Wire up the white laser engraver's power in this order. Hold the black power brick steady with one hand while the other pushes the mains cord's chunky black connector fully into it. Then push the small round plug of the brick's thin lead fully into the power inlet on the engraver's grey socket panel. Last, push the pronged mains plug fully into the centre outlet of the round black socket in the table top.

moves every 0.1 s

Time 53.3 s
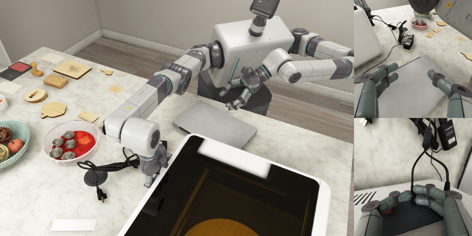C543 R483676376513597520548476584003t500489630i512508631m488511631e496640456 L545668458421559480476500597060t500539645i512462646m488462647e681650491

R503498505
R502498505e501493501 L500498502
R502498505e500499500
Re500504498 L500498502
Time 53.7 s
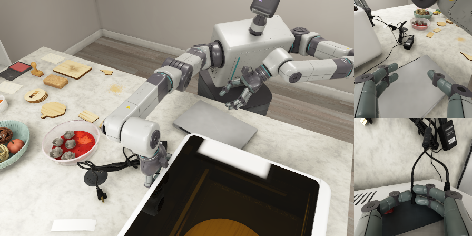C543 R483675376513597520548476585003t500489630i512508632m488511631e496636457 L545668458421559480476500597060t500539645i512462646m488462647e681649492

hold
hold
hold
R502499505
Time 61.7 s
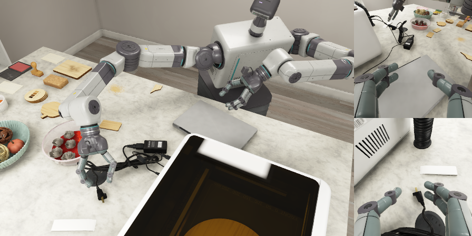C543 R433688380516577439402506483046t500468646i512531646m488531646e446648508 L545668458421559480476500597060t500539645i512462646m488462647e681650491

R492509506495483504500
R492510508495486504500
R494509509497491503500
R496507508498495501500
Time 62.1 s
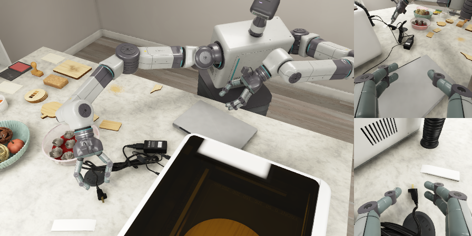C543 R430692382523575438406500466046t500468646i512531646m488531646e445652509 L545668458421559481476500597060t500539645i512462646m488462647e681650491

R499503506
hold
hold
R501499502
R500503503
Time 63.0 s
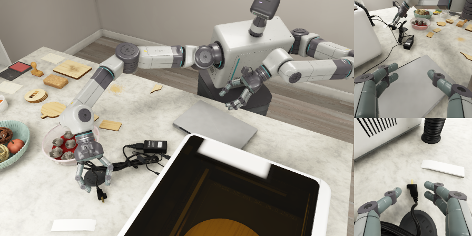C543 R429698383524574437406500465046t500468646i512531646m488531646e444652511 L545668458421559481476500597060t500539645i512462646m488462647e681650491

R500517503
R500511502
R501507502
R501502502
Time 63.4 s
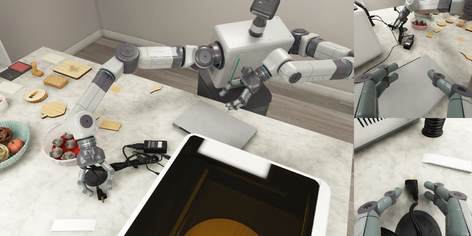C543 R429706383524573436406500465046t500468646i512531646m488531646e444653511 L545668458421559481476500597060t500539645i512462646m488462647e681650491

hold
hold
Rt500503500i500498500m500498500
Rt500505500i500496500m500495500
Rt500505500i500496500
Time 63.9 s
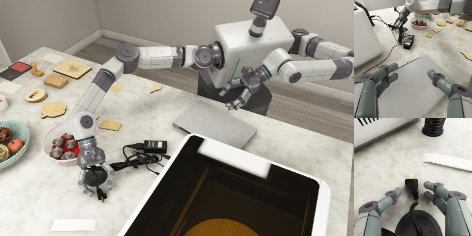C543 R429706383524573436406500465041t500470646i512529646m488529646e444653512 L545668458421559480476500597060t500539645i512462646m488462647e681650491

Rt500505500i500496500m500495500
Rt500505500i500496500m500495500
Rt500505500i500496500m500495500
Rt500505500i500496500m500495500
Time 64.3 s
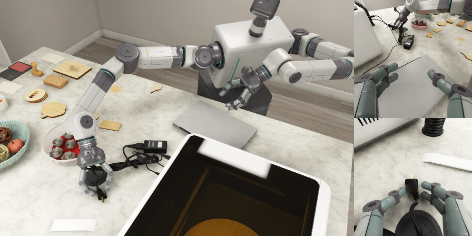C543 R429706383524573436406500465031t500476646i512525646m488524646e444653511 L545668458421559480476500597060t500539645i512462646m488462647e681650491

Rt500505500i500496500m500496500
Rt500505500i500496500m500496500
Rt500505500i500496500m500496500
Rt500505500i500496500m500495500
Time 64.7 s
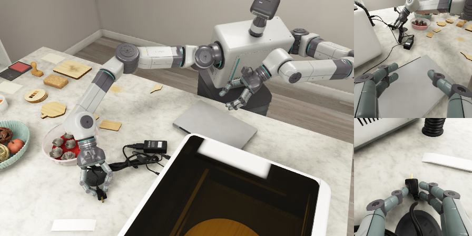C543 R429706383524573436406500465020t500482646i512520646m488519647e444653511 L545668458421559481476500597060t500539645i512462646m488462647e681650491

Rt500500499i500496501m500501500
Rt500500499i500496500
Rt500511496i500494498m500492497
Rt500522491i500488494m500484494
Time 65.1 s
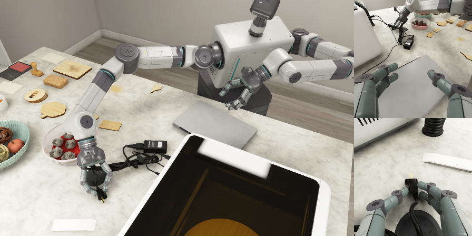C543 R429706383524573436406500465018t500483645i512517647m488518646e444653511 L545668458421559481476500597060t500539645i512462646m488462647e681650491

Rt500522490i500487494m500484494
Rt500518492m500485495
Rt500518492
Rm500484494
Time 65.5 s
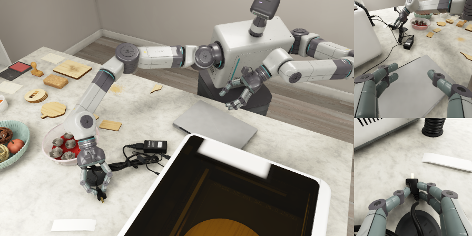C543 R429706383524573436406500465013t500486645i512516645m488518646e444653512 L545668458421559480476500597060t500539645i512462646m488462647e681650491

Rt500520490i500486495m500482493
Rt500523488i500484494m500479492
R501498501500499500500t500524487i500483493m500479491
R501495501502498502500m500479491
R502491501505498504500
R502486501509496508500t500523488
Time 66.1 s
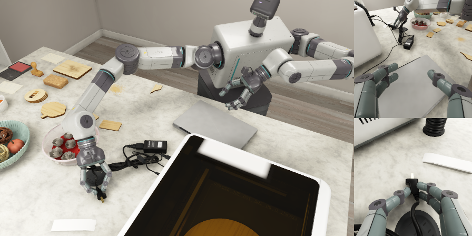C543 R429705383523576439407498463013t500487645i512516645m488517646e444653510 L545668458421559481476500597060t500539645i512462646m488462647e681650491

R502484502512494511500
R500487504514494512500
R499492505515495513500e511544464
R498496506515496513500e516539461
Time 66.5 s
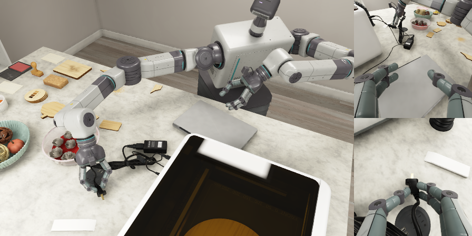C543 R429701383516587453411493456013t500487645i512516645m488517646e447663500 L545668458421559480476500597060t500539645i512462646m488462647e681650491

R501491505517494516500e522528455
R503489504520492518500
R504489504520492517500
R503492504519492517500 L501499502
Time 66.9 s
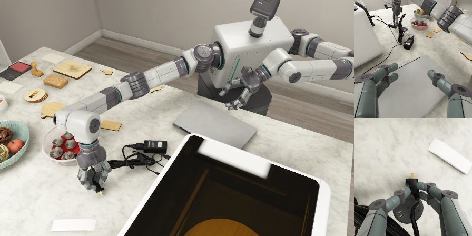C543 R428700386501597476417487446013t500487645i512516645m488517646e455670485 L545668458421559480476500597060t500539645i512462646m488462647e681650491

R503492504519492517500
R502493505519492517500
R501493506519492517500e522484476
R500495509518492517500m500478490e516484483 L501498501
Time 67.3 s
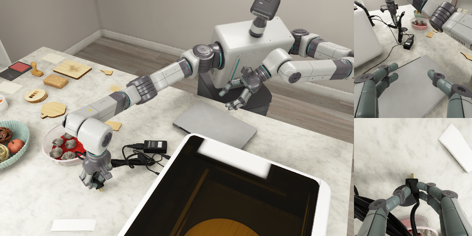C543 R428698388477597505428487432013t500487645i512516645m488517646e463666474 L545668458421559481476500597060t500539645i512462646m488462647e681650491

R499495512518492516500e514487486
R498498515519492516500e511492491
R498500516519492516500e509493492
R497501517519492516500e506496495
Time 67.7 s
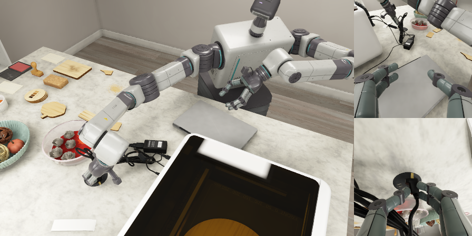C543 R427698392458588523437490423012t500487645i512516645m488517646e465662472 L545668458421559480476500597060t500539645i512462646m488462647e681650491

R497500516517493515500e505496495
R498501514515493513500t500522488i500482493m500482492e504497496
R499499511511495510500e504495496
R499499508507497506500e505496495
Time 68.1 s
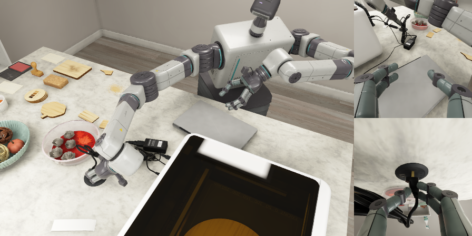C543 R425698398440571537446498416010t500488644i512516645m488515646e465660472 L545668458421559481476500597060t500539645i512462646m488462647e681650491

L501499502
hold
R501498502500499500500
hold
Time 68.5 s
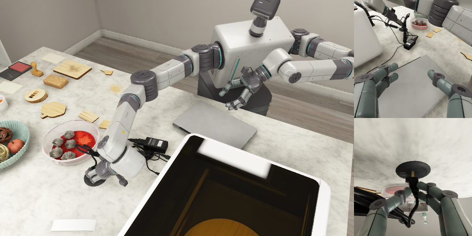C543 R425698399437567539447499415010t500488644i512516645m488515646e465659472 L545668458421559481476500597060t500539645i512462646m488462647e681650491

hold
hold
hold
hold
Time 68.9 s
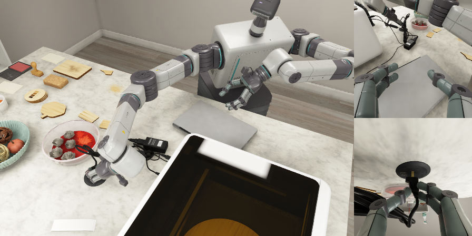C543 R425698399437567539447499415010t500488644i512516646m488515646e465659472 L545668458421559481476500597060t500539645i512462646m488462647e681650491

hold
hold
hold
hold
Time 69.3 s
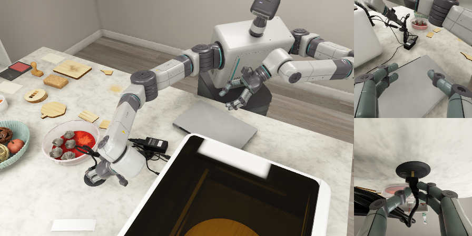C543 R425698399437567539447499415010t500489644i512516646m488515646e465659472 L545668458421559481476500597060t500539645i512462646m488462647e681650491

hold
hold
hold
hold
R501496502501498501500
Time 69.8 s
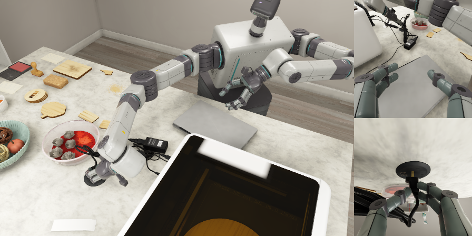C543 R425698399437567539447499415010t500489644i512516646m488515646e465659472 L545668458421559481476500597060t500539645i512462646m488462647e681650491

R501495502502496502500
R501494501503494503500e502495499
R501495501504491504500e500494500
R501495501505490504500e500494500
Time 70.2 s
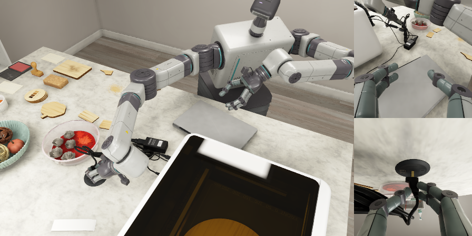C543 R425697399431563536454501411010t500488644i512516646m488515646e464658473 L545668458421559481476500597060t500539645i512462646m488462647e681650491

R501498501505490504500e499496502
R501498501504491504500
R501499502503494503500
R501498502
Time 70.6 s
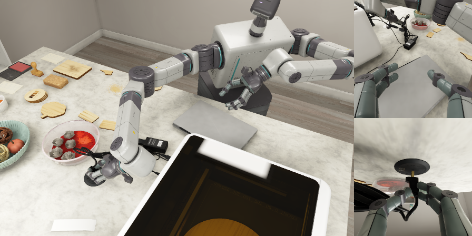C543 R424697398424557532464505407010t500489644i512516646m488515646e463657475 L545668458421559481476500597060t500539645i512462646m488462647e681650491

hold
R501497502500499500500
hold
hold
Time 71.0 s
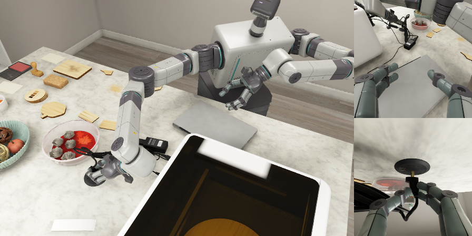C543 R425697398424557532465505407010t500489644i512516646m488515646e463657475 L545668458421559481476500597060t500539645i512462646m488462647e681650491

hold
hold
hold
hold
hold
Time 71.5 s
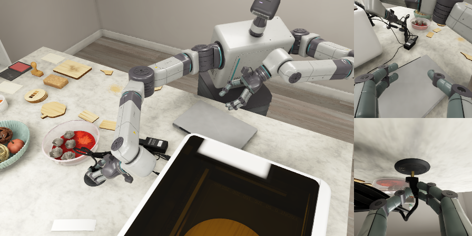C543 R425697398424557532465505407010t500489644i512516646m488515646e463657475 L545668458421559481476500597060t500539645i512462646m488462647e681650491

hold
hold
hold
hold
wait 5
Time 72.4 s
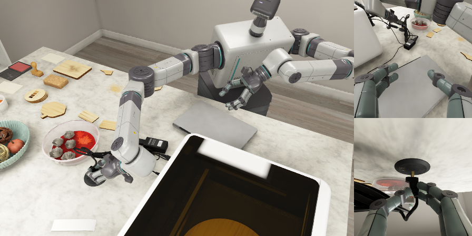C543 R425697398424557532465505407010t500489644i512516646m488515646e463657475 L545668458421559481476500597060t500539645i512462646m488462647e681650491

R501500501e504497497
R500501501500499501500e505496495
R500503502e505498494
R500505502500498501500e504498495
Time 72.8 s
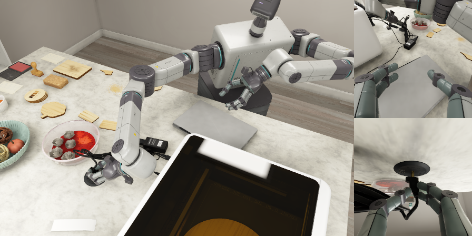C543 R424698398423556532465505406010t500489644i512516646m488515646e463656475 L545668458421559481476500597060t500539645i512462646m488462647e681650491

R500506502
R501506502
R501506502
R501505502
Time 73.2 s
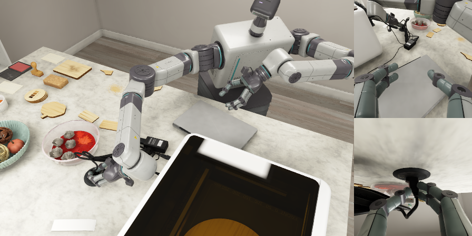C543 R424702398423556531466505406010t500489644i512516646m488515646e463656475 L545668458421559481476500597060t500539645i512462646m488462647e681650491

R501504502
R500503502
R500504502
R500505501
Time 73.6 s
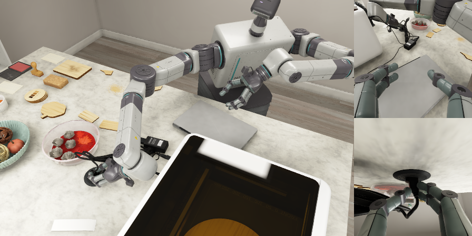C543 R424702398423556531466504406010t500489644i512516646m488515646e463656474 L545668458421559480476500597060t500539645i512462646m488462647e681650491

R500504501501500500500
R500502501
R500500502
R500498502
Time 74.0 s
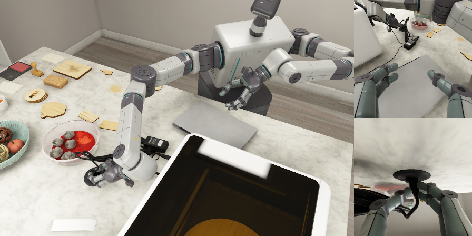C543 R424702398423555531465505406010t500489644i512516646m488515646e464656474 L545668458421559481476500597060t500539645i512462646m488462647e681650491

R500497502e502496499
R500496502
hold
hold
Rt500519490i500484494m500484493
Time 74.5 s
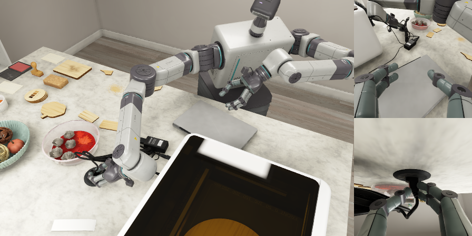C543 R424702398423556532466506406010t500489644i512516646m488515646e464655474 L545668458421559480476500597060t500539645i512462646m488462647e681650491

Rt500505496i500495497m500495497
Rt500488501i500508500m500509500
Rt500482502i500513501m500513501
R501497502t500481502i500514502m500515501
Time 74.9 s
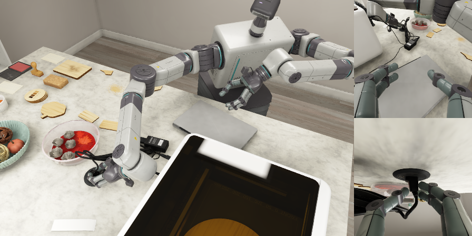C543 R425702398423556531466505406024t500480645i512522646m488522646e464655474 L545668458421559480476500597060t500539645i512462646m488462647e681650491

Rt500484501i500508501m500508500
Rt500488500i500503500m500503500
hold
hold
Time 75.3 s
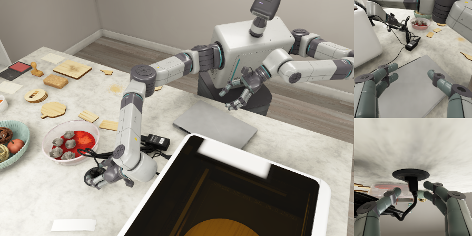C543 R425702398423555531465505406046t500466645i512529647m488530647e464655474 L545668458421559481476500597060t500539645i512462646m488462647e681650491

Rt500497500
Rt500498500
Rt500499500
Rt500501500
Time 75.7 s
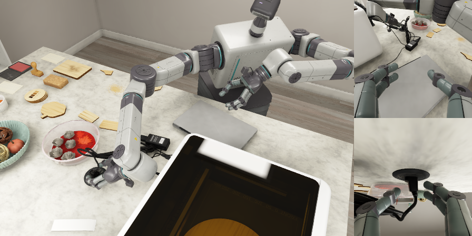C543 R424702398423555532465505406046t500466645i512529647m488530647e464655474 L545668458421559481476500597060t500539645i512462646m488462647e681650491

hold
R501497503499500498500t500501500
R503496502497500495500
R506494501495500491500
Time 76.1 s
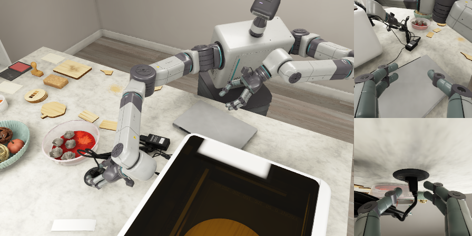C543 R425702397425559531465504406043t500469645i512529647m488530647e464655474 L545668458421559481476500597060t500539645i512462646m488462647e681650491

R510493500493501487500t500500501
R512491498491502485500
R512489497490504484500
R513485494488506484500t500499500
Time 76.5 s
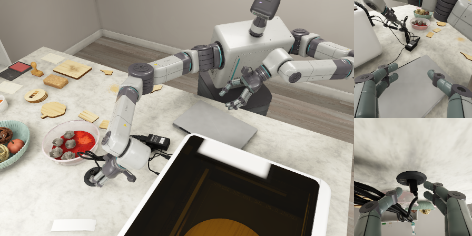C543 R430699396440576525461500408043t500470646i512529647m488530647e462654476 L545668458421559480476500597060t500539645i512462646m488462647e681650491

R514480491486510484500
R512475489485513485500
R509469489485516486500t500501499
R505464491485518487500
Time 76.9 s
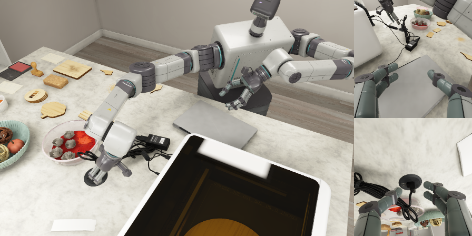C543 R435689390462591517443491418043t500470645i512529647m488530647e464651475 L545668458421559481476500597060t500539645i512462646m488462647e681650491

R501459493486520488500
R497457495488521488500
R496458497489520489500
R498465499491516491500
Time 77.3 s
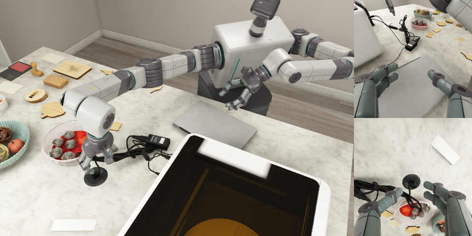C543 R434675387479597509423490437042t500470645i512529647m488530647e471643470 L545668458421559480476500597060t500539645i512462646m488462647e681650491

R498473500493512494500
R499484501496507497500
hold
R502497503
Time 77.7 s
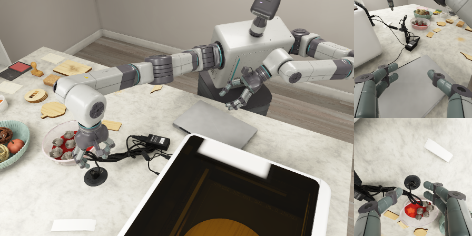C543 R433668386487599505415491448042t500470645i512529647m488530647e481636465 L545668458421559481476500597060t500539645i512462646m488462647e681650491

hold
hold
R502499505500500500500
hold
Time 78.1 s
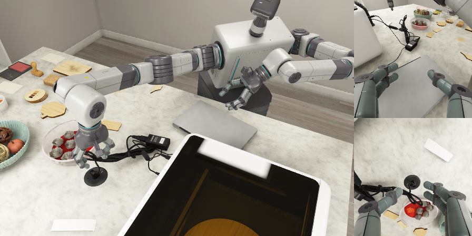C543 R433668386486599505415491448042t500470645i512529647m488530647e481636465 L545668458421559481476500597060t500539645i512462646m488462647e681650491

hold
hold
hold
hold
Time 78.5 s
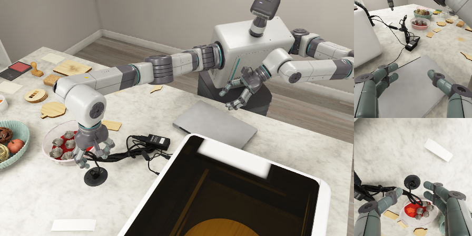C543 R433668386486599505415491448042t500470645i512529647m488530647e481636465 L545668458421559481476500597060t500539645i512462646m488462647e681650491

done
